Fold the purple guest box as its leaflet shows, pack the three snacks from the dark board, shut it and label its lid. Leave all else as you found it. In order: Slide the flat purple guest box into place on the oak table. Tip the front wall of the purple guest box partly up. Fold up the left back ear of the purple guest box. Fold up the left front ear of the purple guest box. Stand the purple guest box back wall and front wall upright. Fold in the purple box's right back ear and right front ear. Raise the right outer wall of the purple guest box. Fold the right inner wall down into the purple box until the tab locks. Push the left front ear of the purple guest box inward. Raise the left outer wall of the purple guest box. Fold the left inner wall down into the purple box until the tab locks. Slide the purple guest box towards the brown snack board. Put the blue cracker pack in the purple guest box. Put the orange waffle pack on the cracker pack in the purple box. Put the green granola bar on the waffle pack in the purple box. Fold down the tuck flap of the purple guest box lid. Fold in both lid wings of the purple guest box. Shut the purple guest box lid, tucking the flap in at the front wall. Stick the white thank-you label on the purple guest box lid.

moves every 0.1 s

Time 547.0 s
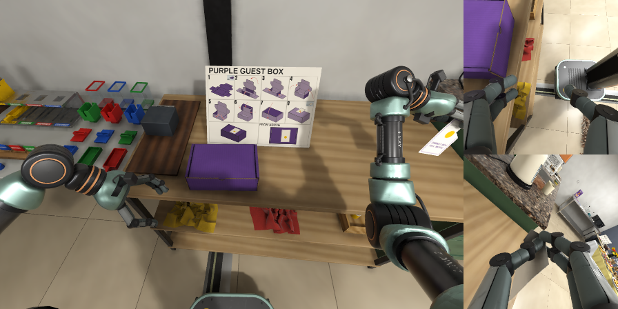C550 R643585349593536488518429432000t500495644i512506647m488503645e579606289 L447619309558581504498507400071t500545645i512456647m488457647e365595243 E501550

R483500501501491500500 L495501502499500496500t500496500i500503500m500503500
R467501504501481500500 L498501508499500493500t500495500i500505500m500505500
R459503506501475500500 L499500509500500493500t500495500
R455503507502473500500 L500500510499500493500t500495500i500505500m500505500
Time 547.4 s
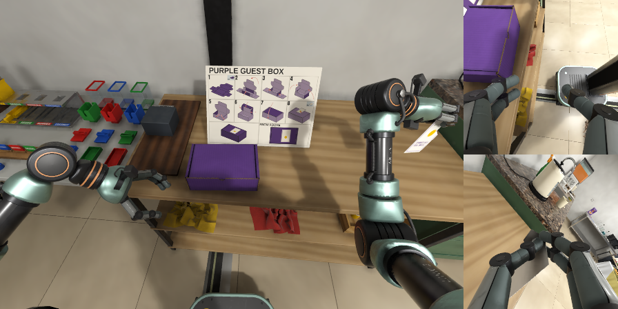C550 R630585351592536515537431438000t500495644i512506647m488503645e575613283 L449618314565576504499506400063t500540645i512460647m488461647e370601245 E501550

R454503507502472500500i500493497 L502500512499500492500t500495500i500505500m500505500
R453504508502471500500t500506497i500492497m500494497 L503501514499500492500t500495500i500505500m500505500
R452504508502472500500t500507497m500493497 L504501516498499492500t500495500i500505500m500505500
R449504507503471500500 L505501518498499491500t500495500i500505500m500505500
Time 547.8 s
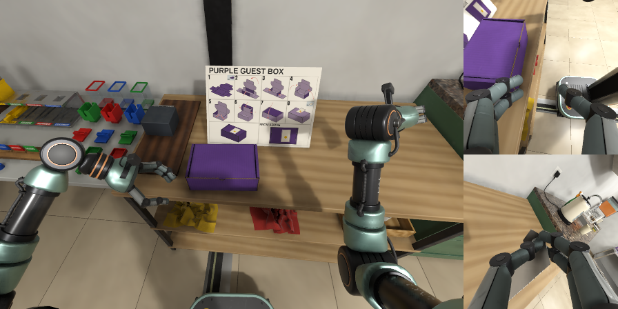C550 R610586355577535553560432457000t500495644i512505647m488503645e566623272 L452618322574567503501503400051t500534645i512466647m488466647e379610250 E501550

R449503507503471500500t500508497i500492496 L506501519498500491500t500495500i500505500m500506500
R449503506502471500500 L506502520498500491500t500495500i500505500m500506500
R449504506502471501500 L506502520498500493500t500495500i500505500m500506500
R448504506503471501500 L506502520498500494500t500495500i500505500m500506500
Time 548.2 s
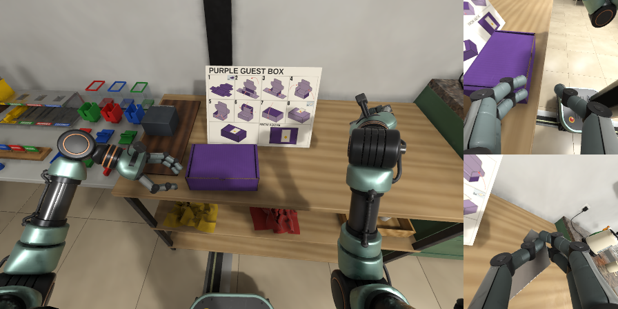C550 R589587358548533581573434484000t500496645i512505647m488503645e561628261 L456618331582558500501500400039t500529645i512472647m488473647e390617258 E501550

R449504506503472500500 L507501520498500495500t500495500i500505500m500506500
R447505506502471500500 L507501521498500495500t500495500i500505500m500506500
R447505506502471500500 L508501521498500496500t500495500i500505500m500506500
R448506505502471501500 L508502520498500497500t500495500i500505500m500506500
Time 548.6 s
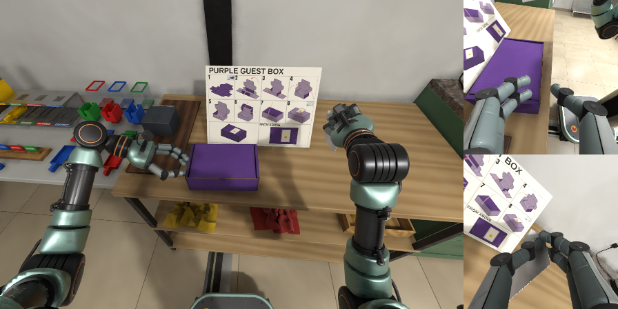C550 R568588361510530595574434513000t500496645i512505647m488503645e563630253 L460617341586552498501496400027t500523645i512477647m488480647e400619267 E501550

R448506504502471501500 L508502521498500497500t500495500i500505500m500506500
R450507504502471500500 L508501520498500497500t500495500i500505500m500506500
R450507505502471500500 L508501521498500498500t500495500i500505500m500506500
R451508505502472500500 L508501520498501499500t500495500i500505500m500506499
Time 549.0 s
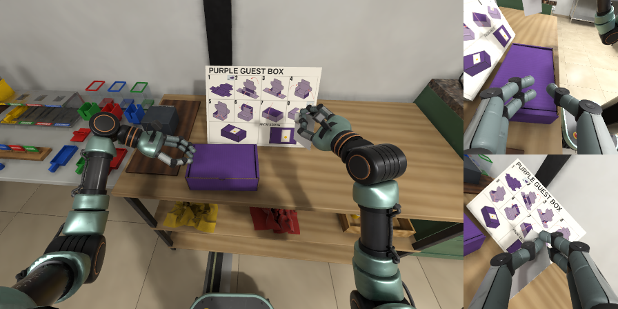C550 R546590362469526591563434540000t500496645i512505647m488503645e568629251 L464617350587549496500493400015t500517645i512483647m488487647e408618276 E501550

R449509504502471500500 L507500519498501499500t500495500i500506500m500506499
R449509503502471500500 L507500518498500499500t500495500i500506500m500506500
R450510503502471500500 L507501517498500499500t500495500i500506500m500505500
R451511503503471500500 L506501516t500495500i500506500m500505500
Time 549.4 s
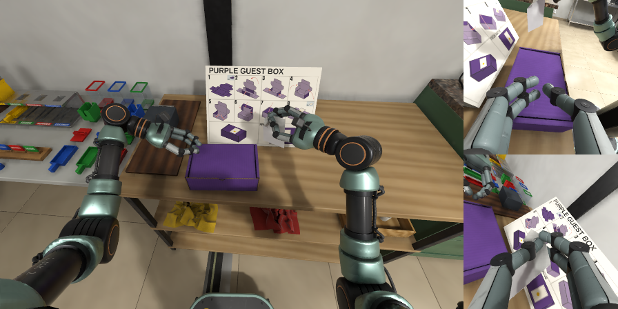C550 R524593363434522571542432560000t500496645i512505647m488503645e563629257 L468617358588547494499489401002t500511645i512490647m488493647e415614285 E501550

R452512502503471499500 L506500516499500499500t500495500i500506500
R453513502502472499500 L506500514499500499500t500495500i500506500
R454513501502472499500 L505500512499500500500t500494497i500506497m500506497
R457513500502473500500 L504500512499500500500t500485492i500513494m500513494
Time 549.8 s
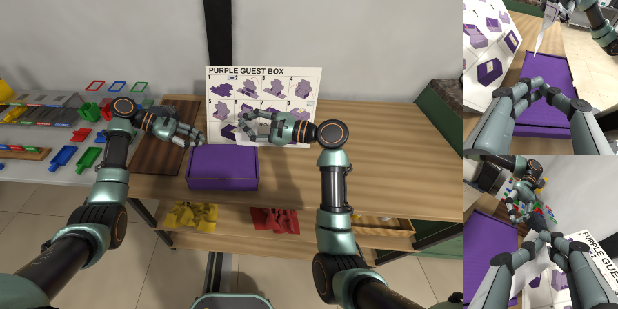C550 R504598362410520539514429569000t500496645i512505647m488503645e552625269 L470617365588546493498487401000t500505645i512496646m488497646e419610291 E501550

R462513499502477500500 L504500512499500500500t500477485i500519489m500520489
R469511499502482499500 L504500510499500500500t500482490i500514493m500514493
R481507499502489499500t500506497 L502500505t500490495i500508496m500508496
R492503499t500504498i500493497m500494498 Lt500497499i500502499m500503499
